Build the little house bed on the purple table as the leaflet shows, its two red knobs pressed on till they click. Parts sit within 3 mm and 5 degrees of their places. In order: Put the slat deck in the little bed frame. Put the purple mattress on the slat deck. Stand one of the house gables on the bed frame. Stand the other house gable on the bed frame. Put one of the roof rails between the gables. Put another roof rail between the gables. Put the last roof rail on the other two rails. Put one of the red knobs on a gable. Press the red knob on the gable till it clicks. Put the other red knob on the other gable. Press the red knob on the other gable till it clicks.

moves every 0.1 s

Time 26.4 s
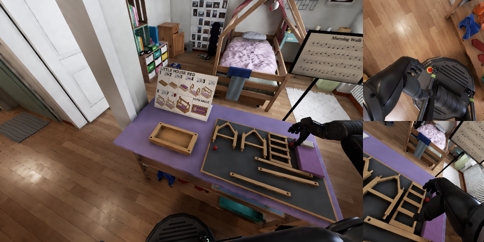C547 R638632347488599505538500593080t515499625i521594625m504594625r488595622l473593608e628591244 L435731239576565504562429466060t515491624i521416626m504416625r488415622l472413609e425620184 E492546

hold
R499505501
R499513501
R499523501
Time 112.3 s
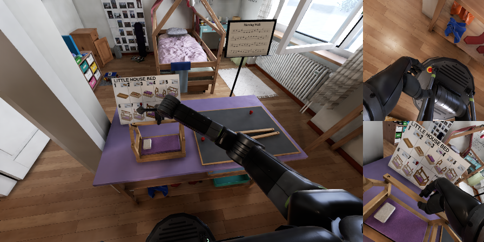C547 R472626369483599502474493596016t516535624i521562628m505570624r488558621l472573609e556598310 L435732239576564504562429466060t515491624i521416626m504416625r488415622l472413609e426620184 E492546

R501506500
hold
R501501501
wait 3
Rt497487499i500506500m499498501r501508499l500498500
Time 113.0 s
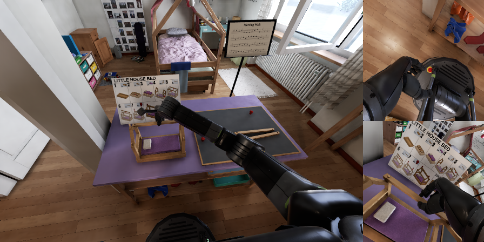C547 R472627369483599502474493596016t516535624i521562628m505570624r488558621l472573609e556599309 L435732239576564504562429466060t515491624i521416626m504416625r488415622l472413609e426620184 E492546

Rt497483499i500507500r502507499
Rt497482499i500507500r502507499l500499500
Rt498491499i500504499r500509501
Rt499502501i500501499r498506501
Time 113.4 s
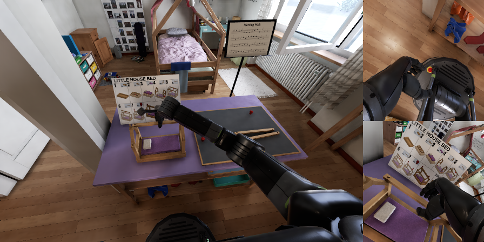C547 R472627369483599502474493596036t513518623i521569627m504569625r490566620l472571609e556599309 L435732239576564504562429466060t515491624i521416626m504416625r488415622l472413609e426620184 E492546

Rt500507501i500500499r498503502
hold
Ri500500499
Rt500502500
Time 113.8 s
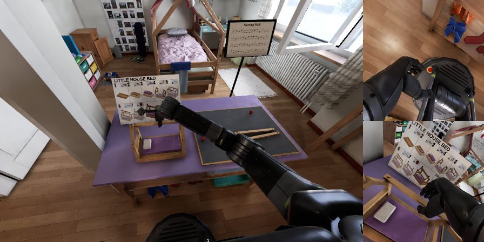C547 R472627369483599502474493596029t513525624i521568626m504568625r488569622l472571609e556599309 L435732239576564504562429466060t515491624i521416626m504416625r488415622l472413609e426620184 E492546

hold
hold
R501491501e501493504
R501480501
R501465501
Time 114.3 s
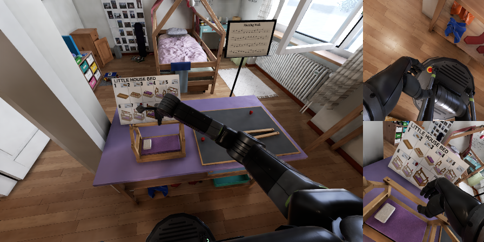C547 R472622369483598502474493596028t513525624i521568625m504568625r488569622l472571609e556597311 L435732239576564504562429466060t515491624i521416626m504416625r488415622l472413609e426620184 E492546

R502455501
R505448501501500500500
R513450501503501500500
R531466502508502501500
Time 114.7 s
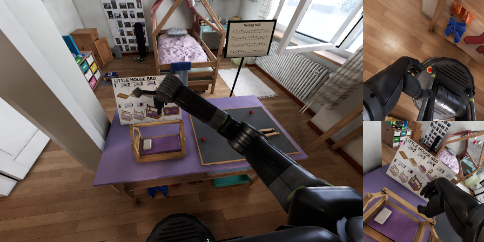C547 R475603369483598506475490596028t513526624i521569625m504568625r488569622l472571609e556590315 L436732239576564504562429466060t515491624i521416626m504416625r488415622l472413609e426620184 E492546

R548483503512503502500e545504495
R558496504514504502500e558512486
R559499504515504503500e558512480
R558502504515504503500e557512475
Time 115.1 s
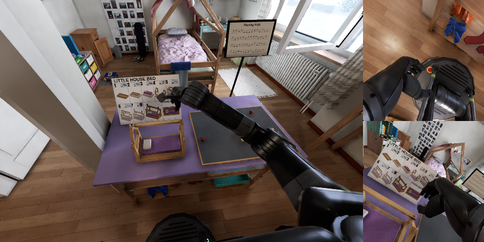C547 R497600371480594527481469593028t513526624i521569625m504568625r488569622l472571609e576593310 L435732239576564504562429466060t515491624i521416626m504416625r488415622l472413609e425620184 E492546

R557503504514504502500
R556505505513503502500
R557507505511503502500
R557510506509503502500
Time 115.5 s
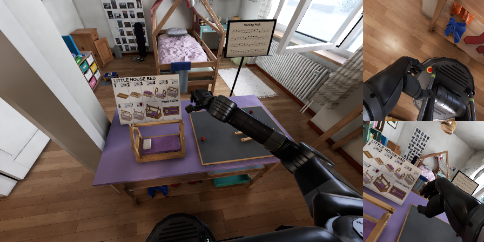C547 R520602373479588544486453587028t513526624i521569625m504568625r488569622l472571609e598596298 L435731239576565504562429466060t515491624i521416626m504416625r488415622l472413609e425620184 E492546

R556512506507503501500e544493465
R556515506505503501500e541488465
R555517506503502501500e538485466
R554519507
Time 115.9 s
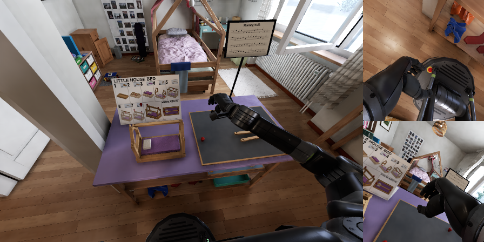C547 R542608375479584550489447584028t513526624i521569625m504568625r488569622l472571609e614593284 L435732239576565504562429466060t515491624i521416626m504416625r488415622l472413609e425620184 E492546

R553520507500501500500
R552520507498501500500
R552520507495501500500
R553521507493501499500
